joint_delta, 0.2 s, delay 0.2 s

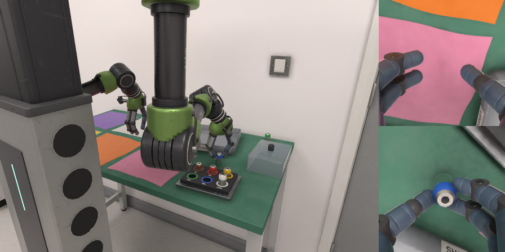R joints -19 -14 114 -33 -77 -124, 413 -167 45, 0 0 -100, -81 59 0, 14, tips 0 -15 145, 12 19 146, -12 13 146. L joints -23 -30 136 -21 -72 -147, 320 160 111, 0 0 -100, 98 17 0, 39, tips 0 29 145, 12 -27 146, -12 -28 146. Torso joints 678. Base. Camera -339 -539 469, 78 53 -35, 56 -83 0

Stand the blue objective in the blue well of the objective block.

R498490600507423452486t500508497i500491497m500493497 L500500500500500500501t500501500i500500500m500500500
